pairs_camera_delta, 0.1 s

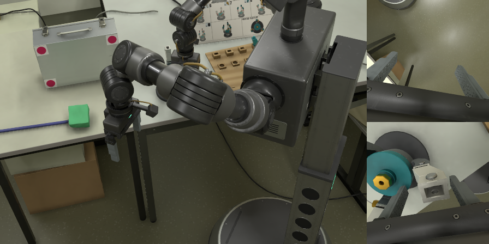R 12 -187 2109, 3 70 72, 96 18 -22, 80. L -155 53 1371, 3 70 71, -42 66 -63, 110. Base. Camera 1494, -3 -70 -71

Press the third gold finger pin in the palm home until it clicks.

R: position x=+1 y=-1 z=+0 rotation rx=-0.1 ry=-1.4 rz=-1.4 | L: position x=+0 y=+0 z=+0 | base forward=+0 left=+0 turn_left=+0.0
